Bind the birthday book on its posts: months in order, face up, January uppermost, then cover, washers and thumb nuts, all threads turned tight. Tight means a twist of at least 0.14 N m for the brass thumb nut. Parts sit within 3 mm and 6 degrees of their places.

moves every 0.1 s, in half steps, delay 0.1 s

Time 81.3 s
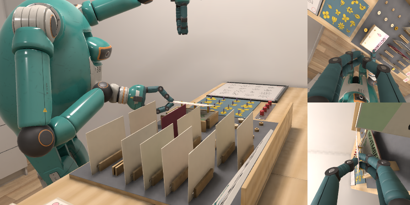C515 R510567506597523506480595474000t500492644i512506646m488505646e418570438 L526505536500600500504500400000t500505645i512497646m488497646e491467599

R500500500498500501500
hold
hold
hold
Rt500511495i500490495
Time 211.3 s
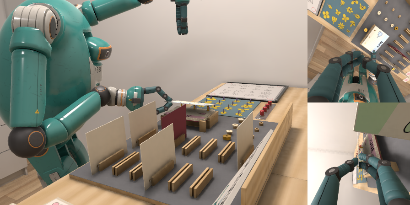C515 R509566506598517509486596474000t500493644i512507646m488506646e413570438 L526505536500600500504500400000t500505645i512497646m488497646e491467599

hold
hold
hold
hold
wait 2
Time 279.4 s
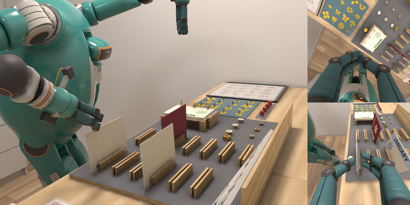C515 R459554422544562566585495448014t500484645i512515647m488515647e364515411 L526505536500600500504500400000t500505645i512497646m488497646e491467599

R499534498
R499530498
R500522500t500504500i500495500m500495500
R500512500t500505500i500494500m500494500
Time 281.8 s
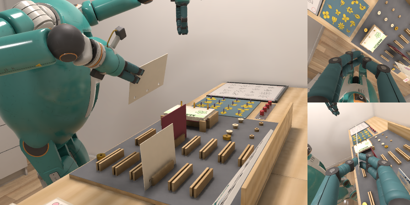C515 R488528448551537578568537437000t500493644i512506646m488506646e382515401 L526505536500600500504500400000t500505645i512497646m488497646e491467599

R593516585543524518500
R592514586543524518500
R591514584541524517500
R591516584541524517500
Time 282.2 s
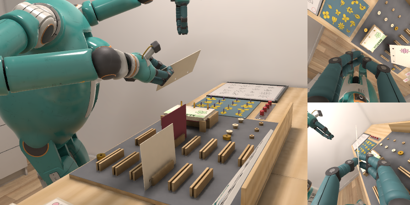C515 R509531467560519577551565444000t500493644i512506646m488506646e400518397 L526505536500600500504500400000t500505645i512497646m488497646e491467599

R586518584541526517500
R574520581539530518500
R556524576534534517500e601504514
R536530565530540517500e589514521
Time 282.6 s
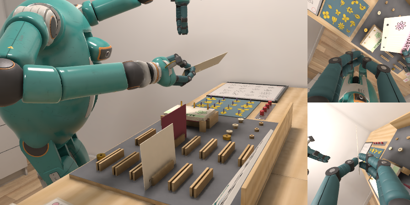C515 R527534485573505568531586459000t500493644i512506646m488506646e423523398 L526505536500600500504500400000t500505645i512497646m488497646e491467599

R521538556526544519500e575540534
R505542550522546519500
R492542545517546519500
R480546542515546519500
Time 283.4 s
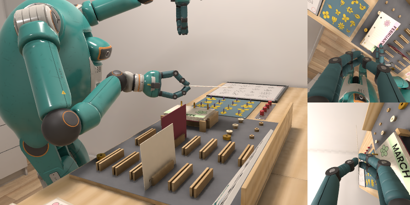C515 R523554504598516513487597481000t500493644i512506646m488506646e440557426 L526506536500600500504500400000t500505645i512497646m488497646e491467599

R434546510501506502500
R448534506
R467522504
R486512502
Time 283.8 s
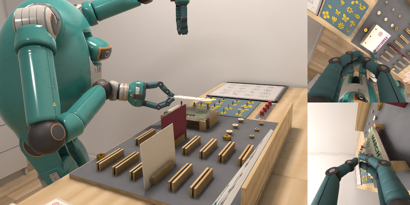C515 R510563506598517508484597483000t500493644i512506646m488506646e428565433 L525505536500600500504500400000t500505645i512497646m488497646e491467599

hold
R500500500
hold
hold
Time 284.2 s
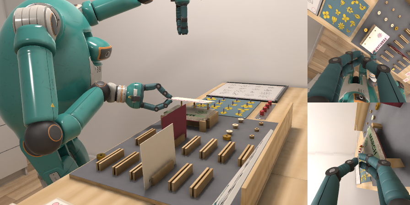C515 R509564506598517508484597483000t500493644i512506646m488506646e426565433 L526505536500600500504500400000t500505645i512497646m488497646e491467599

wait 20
Rt500511495m500490496
hold
R501504497
R502508495499500498500
R501508497
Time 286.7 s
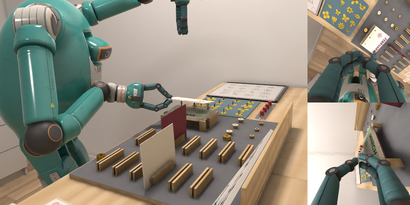C515 R509564506598517508484597483000t500492645i512506646m488506646e426565432 L526505536500600500504500400000t500505645i512497646m488497646e491467599

R500508500e504496494
Re505496496
hold
hold
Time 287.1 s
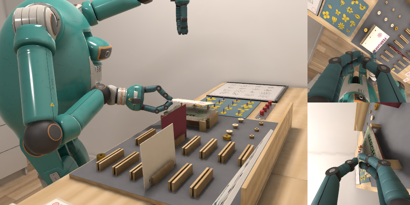C515 R509565506598516508485597483000t500492645i512506646m488506646e426565432 L526505536500600500504500400000t500505645i512497646m488497646e491467599

hold
hold
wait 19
R500502500494498501500
R500502500486498504500
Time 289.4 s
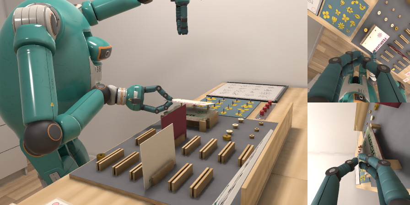C515 R509565506598517508485597483000t500492645i512506646m488506646e426565432 L526505536500600500504500400000t500505645i512497646m488497646e491467599

R503502501485498507500
R502502504487498506500
R501500502491500504500
hold
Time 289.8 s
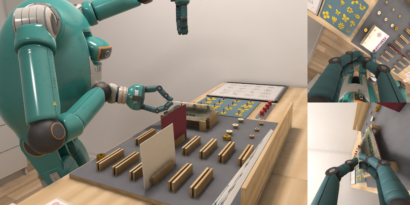C515 R510566506597521508482594473000t500492645i512506646m488506646e428564432 L526505536500600500504500400000t500505645i512497646m488497646e491467599

hold
hold
hold
hold
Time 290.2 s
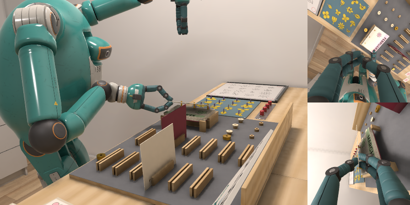C515 R510566506597522507481594471000t500492645i512506646m488506646e429564432 L526505536500600500504500400000t500505645i512497646m488497646e491467599

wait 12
Ri500491497m500490495
hold
hold
hold
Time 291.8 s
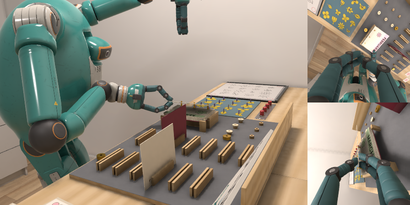C515 R510566506597522507481594471000t500492645i512506646m488506646e429564432 L526505536500600500504500400000t500505645i512497646m488497646e491467599

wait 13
Rt500511495i500492496m500491496
Rt500505498i500496498m500496498
Rt500499500i500501500m500501500
Rt500498500i500502500m500502500
Rt500497500i500503500m500503500
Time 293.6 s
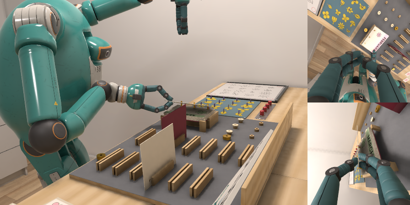C515 R510566506597522507481594471000t500491645i512507646m488506646e429564432 L526505536500600500504500400000t500505645i512497646m488497646e491467599

Rt500497500i500504500m500504500
Rt500495500i500506500m500506500
hold
hold
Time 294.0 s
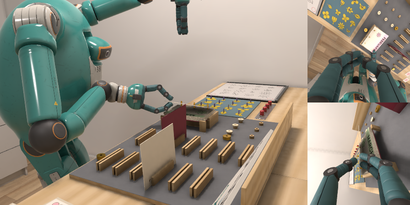C515 R510566506597522507481594471006t500487645i512511647m488510646e429564432 L526505536500600500504500400000t500505645i512497646m488497646e491467599

Rm500502501
hold
R488500503
R474496505
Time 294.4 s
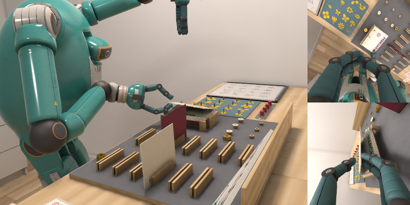C515 R510566506597522507481594471012t500485645i512514647m488514647e429564432 L526505536500600500504500400000t500505645i512497646m488497646e491467599

R466494507
R467496509t500499500i500501500m500501500
R486492504
R515488495
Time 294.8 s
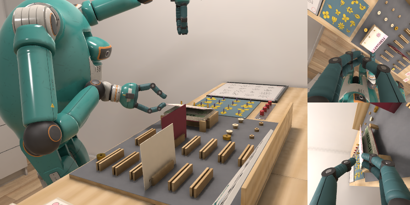C515 R503565508597522508481594471013t500485645i512514647m488514647e424566433 L526505536500600500504500400000t500505645i512497646m488497646e491467599

R543478487e540490491
R562468481e558482487
R577460481e566476486
R584452482500498500500
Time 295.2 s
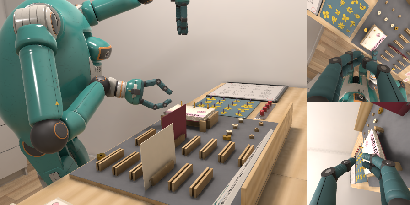C515 R513559505597522507481594471014t500484645i512515647m488515647e436562431 L526506536500600500504500400000t500505645i512497646m488497646e491467599

R570452475496488495500
R550454460490474492500
R530456449488462488500
R513458446487456486500
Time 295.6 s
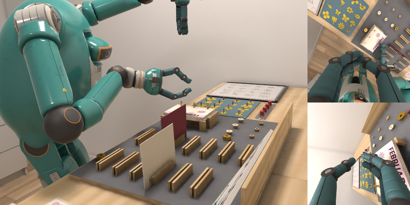C515 R526550499597519516487593466014t500484645i512515647m488515647e442552421 L526506536500600500504500400000t500505645i512497646m488497646e491467599

R500464441483454486500
R493468435480456485500e450352417
R487476431478458486500e440376444
R483486433475462487500e428424467
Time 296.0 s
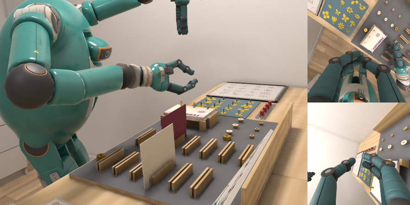C515 R527541487588513545511588455014t500484645i512515647m488515647e434522399 L526505536500600500504500400000t500505645i512497646m488497646e491467599

R478492433473468488500e419482486
R475500430474472490500e410532499
R474502424473476488500e413556511
R470502415467476486500e422556518
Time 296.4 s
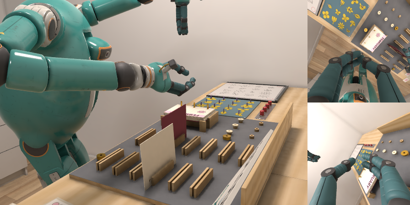C515 R522539472575517564531576443014t500484645i512515647m488515647e417515395 L526506536500600500504500400000t500505645i512497646m488497646e492467599

R461502404463474486500
R457506394460472485500
R457506394460470485500
R458506396460470485500
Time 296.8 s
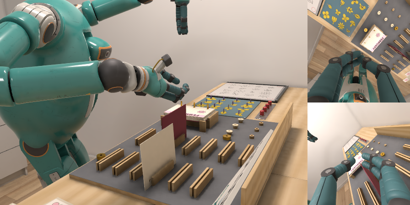C515 R514540451565528571549555433014t500484645i512515647m488515647e402524398 L526505536500600500504500400000t500505645i512497646m488497646e491467599

R458504398459470483500
R458504398459470483500e499476492
R458504398460470485500e504470489
R459504400460470485500e507472490
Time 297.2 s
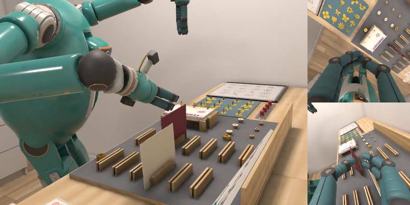C515 R504542428554544572569527433014t500484645i512515647m488515647e399521398 L526505536500600500504500400000t500505645i512497646m488497646e491467599

R460502402460470485500e507476492
R467516416466476487500e506484495
R477532440475482489500e509492496
R489536466486488493500e508500499
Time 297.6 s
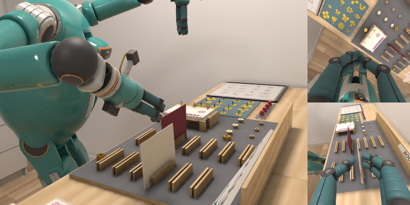C515 R494544406545558567583501444014t500484645i512515647m488515647e400517397 L526506536500600500504500400000t500505645i512497646m488497646e491467599

R497536488e507510501
R500526500e502514504
hold
hold
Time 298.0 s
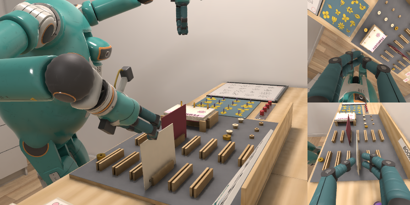C515 R492552402543561566585495448014t500484645i512515647m488515647e401519397 L526506536500600500504500400000t500505645i512497646m488497646e491467599

hold
hold
hold
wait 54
R500512500
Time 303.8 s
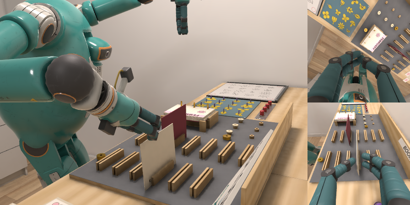C515 R493552402543561566585495448014t500484645i512515647m488515647e401519397 L526505536500600500504500400000t500505645i512497646m488497646e491467599

R498526501
R498532501
R501534502
R501530502
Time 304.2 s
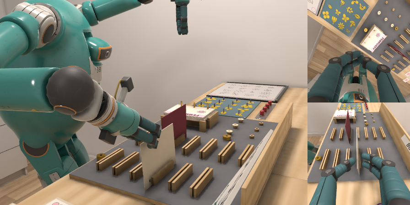C515 R492557402543561566585495448014t500484645i512515647m488515647e401521398 L526505536500600500504500400000t500505645i512497646m488497646e491467599

R498524501t500504500i500496500m500495500
Ri500495500m500494500
R500504500t500505500i500495500m500494500
Rt500505500i500495500m500494500
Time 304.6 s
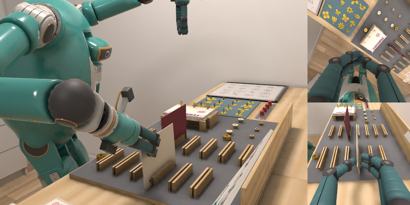C515 R492561402543561566585495448008t500487645i512512647m488511647e401523399 L526505536500600500504500400000t500505645i512497646m488497646e491467599

Rt500504500i500495500m500494500
Rt500505500i500495500
R500496500t500503500i500498500m500498499
R500484500t500505497i500497498m500495497
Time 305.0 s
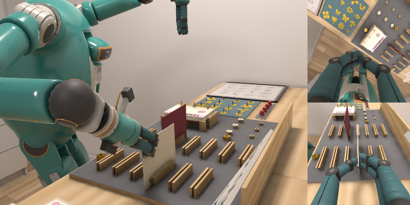C515 R492561402543561566585495448000t500491646i512507647m488507648e401524399 L526505536500600500504500400000t500505645i512497646m488497646e491467599

R500466500t500510495i500493496m500491496
R500444500t500513493i500490495m500489495
R500428500
R500412500i500490496m500489495e499456487
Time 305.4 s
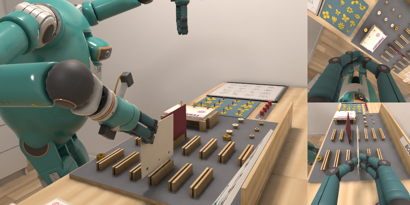C515 R492552402543561566585495448000t500492645i512507646m488506647e400520398 L526505536500600500504500400000t500505645i512497646m488497646e491467599

R501402502e501452487
R508402512505502502500e507458490 Le496496500
R518414529512506503500e508470494
R534450561527510506500
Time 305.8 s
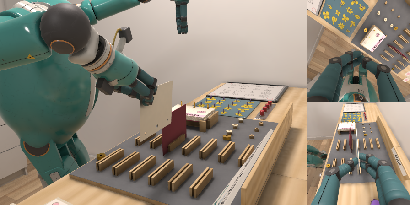C515 R493531404544560567585497447000t500492645i512506646m488505646e401511395 L525505536500600500504500400000t500505645i512497646m488497646e490466599

R549480590540514506500
R556500604545518506500
R558510610547520507500e512540508
R559512612548520509500e518544510
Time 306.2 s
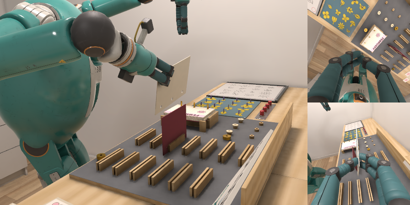C515 R504527424549542576578518440000t500492645i512506646m488505646e403514395 L526505536500600500504500400000t500505645i512497646m488497646e491467599

R558512610548520509500e522556514
R559510612547520507500e523560518
R559512612547520507500e531560521
R559512612547520507500e538564527
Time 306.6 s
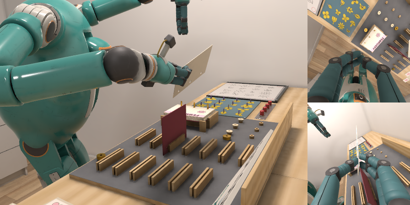C515 R519529452560514579566548442000t500492645i512506646m488505646e410528399 L526505536500600500504500400000t500505645i512497646m488497646e491467599

R557514611548520509500e543566531
R549516608544524511500
R540520603542528514500
R527524593538532516500
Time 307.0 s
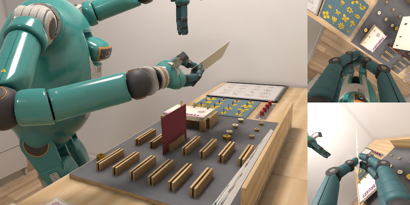C515 R530531472570496571553569451000t500492645i512506646m488505646e417538404 L526506536500600500504500400000t500505645i512497646m488497646e491467599

R513530582535534519500
R501534570530536524500
R494536560527536525500e548516518
R487540554523538527500e540544541
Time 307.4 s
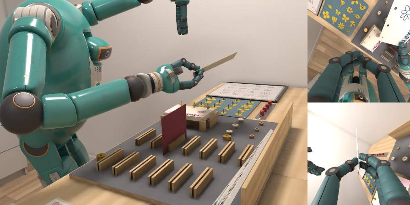C515 R532538489587492549530587461000t500492645i512506646m488505646e426542408 L526505536500600500504500400000t500505645i512497646m488497646e491467599

R484542551522538530500e531566565
R480540548520538530500e521580585
R471546548520538530500e507586602
R455552542518532525500e480578597
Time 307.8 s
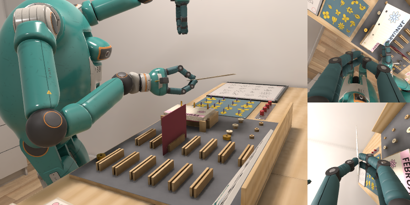C515 R528548499597507522499596472000t500492645i512506646m488505646e433555421 L526505536500600500504500400000t500505645i512497646m488497646e491467599

R442552533512524517500
R433554522507514510500
R435544512
R450534505
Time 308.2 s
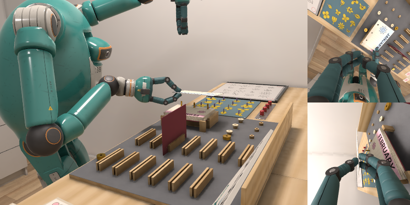C515 R515559506598517508485597481000t500492645i512506646m488505646e424569438 L526505536500600500504500400000t500505645i512497646m488497646e491467599

R469522503
R486510502
hold
R500500500
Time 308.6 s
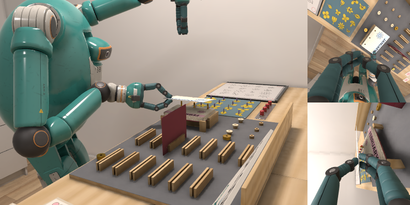C515 R509563506598517508485597481000t500492645i512506646m488505646e415570438 L526505536500600500504500400000t500505645i512497646m488497646e491467599

hold
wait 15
Ri500490495m500490496
hold
hold
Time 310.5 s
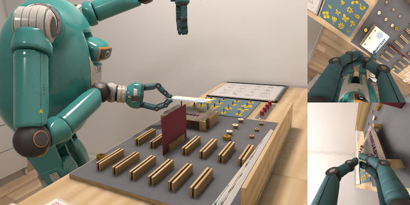C515 R509563506598517508485597481000t500492645i512506646m488506647e415570438 L526505536500600500504500400000t500505645i512497646m488497646e491467599

hold
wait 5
R501506497496500502500
R503510497495502502500
R504510498
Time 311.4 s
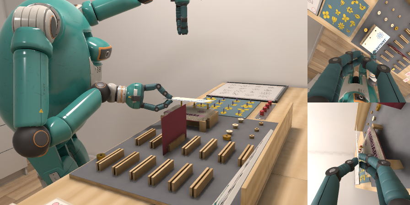C515 R509564506598518508484597480000t500492645i512506646m488505647e415570438 L526505536500600500504500400000t500505645i512497646m488497646e491467599

R502508499
hold
R500502500
hold
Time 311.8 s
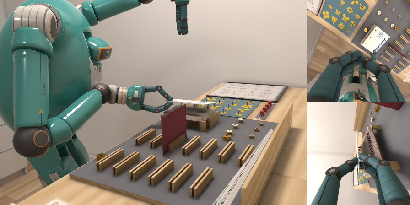C515 R510566506598518507484596479000t500492645i512506646m488505647e415570439 L526505536500600500504500400000t500505645i512497646m488497646e491467599

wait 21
R500500500498498501500
R500498500497496503500
R503498501494498505500
R503500501490500507500
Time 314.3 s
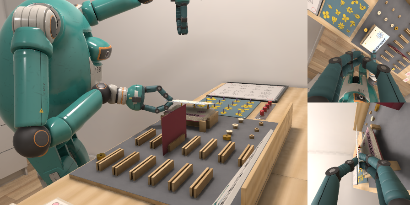C515 R510566506598519508483596478000t500492645i512506646m488505647e416569438 L526505536500600500504500400000t500505645i512497646m488497646e491467599

R502502504488500508500
R500502504490500507500
hold
R500500500498500501500
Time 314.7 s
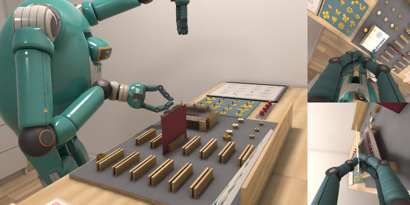C515 R510566506597525506478593470000t500492645i512506646m488505647e419570439 L526505536500600500504500400000t500505645i512497646m488497646e491467599

R499500498498500501500
R500500500
hold
hold
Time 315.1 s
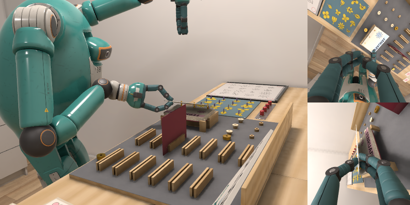C515 R510566507596526506478592469000t500492645i512506646m488505647e419570439 L526505536500600500504500400000t500505645i512497646m488497646e491467599

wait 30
Ri500491496m500489495
hold
hold
hold
hold
Rm500490495
Rt500506498i500496499m500495498
Rt500499500i500501500m500501500
Rt500498500i500501500m500502500
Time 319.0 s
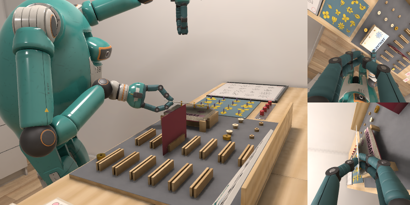C515 R510566507596526506477592469000t500492645i512506646m488505647e419570439 L526505536500600500504500400000t500505645i512497646m488497646e491467599

Rt500497500i500503500m500503500
Rt500497500i500504500m500504500
Rt500495500i500506500m500507500
hold
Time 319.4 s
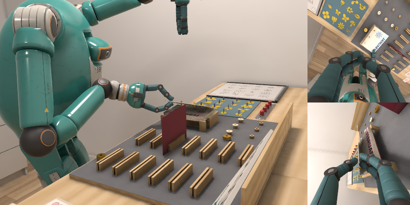C515 R510566507596526506478592469003t500489645i512509647m488509647e419570439 L526505536500600500504500400000t500505645i512497646m488497646e491467599

hold
hold
hold
R496500500e502498495
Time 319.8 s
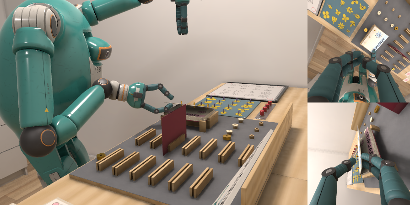C515 R510566507596526506478592469012t500485645i512514647m488514647e419570439 L526505536500600500504500400000t500505645i512497646m488497646e491467599

R486498502
R477496504
R470496507
R470496507
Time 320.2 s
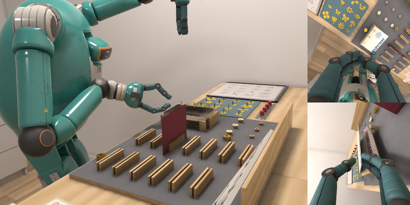C515 R507566507596526506477592469012t500485645i512514647m488514647e418570439 L526505536500600500504500400000t500505645i512497646m488497646e491467599

R476498504t500499500i500501500
R496494500
R519486494
R544476487
